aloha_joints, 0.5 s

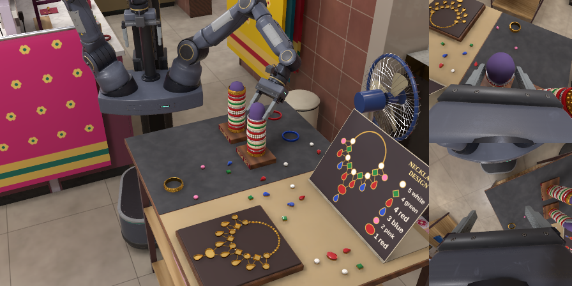R joints -35 18 24 81 -18 99 59, 309 10 402, 0 0 -100, 0 100 0, 110. L joints 55 32 30 76 16 63 84, 532 407 199, 43 -58 -69, -80 -59 0, 68. Torso joints 522. Base. Camera 1977 130 1093, -82 7 -57, 10 100 -2
[0.967, 0.562, 0.516, 1.326, 0.276, 1.103, 1.474, 0.62, -0.605, 0.319, 0.423, 1.417, -0.311, 1.734, 1.025, 1.00, 0.522, 0.000, 0.000, 0.000]

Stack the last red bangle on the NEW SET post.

[0.965, 0.562, 0.516, 1.328, 0.275, 1.101, 1.476, 0.79, -0.605, 0.319, 0.423, 1.417, -0.311, 1.734, 1.025, 1.00, 0.522, 0.000, 0.000, 0.000]
